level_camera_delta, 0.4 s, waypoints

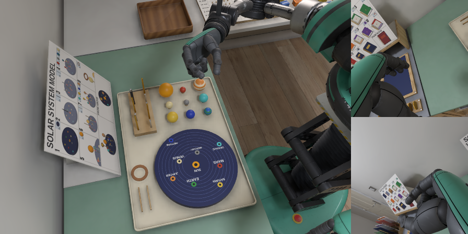R 64 469 422, 24 -4 -97, -97 8 -24, 9, tips 15 29 124, 15 64 125, 6 43 75, -10 40 66, -22 39 59. L 293 591 111, 0 100 0, 94 0 35, 96, tips 15 12 123, 21 -106 124, 4 -106 125, -12 -107 122, -28 -104 102. Base. Camera 911, -1 84 54, 100 2 0

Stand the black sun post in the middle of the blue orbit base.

R470472529435491405499t500500500i500501499m500500500r500500500l500500501 L500500500
